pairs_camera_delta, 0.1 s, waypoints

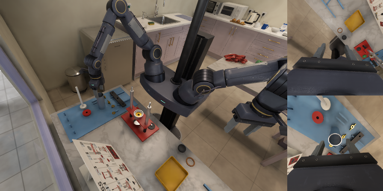R -297 -24 856, -9 71 70, 13 -69 71, 72. L 352 132 483, -9 71 70, -99 -15 2, 63. Base. Camera 762, 9 -71 -70

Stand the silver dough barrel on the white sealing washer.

R: position x=-2 y=+16 z=+16 rotation rx=-0.2 ry=+0.0 rz=+0.0 | L: position x=+1 y=+0 z=+0 rotation rx=-0.2 ry=+0.0 rz=-0.1 | base forward=+1 left=+0 turn_left=+0.0
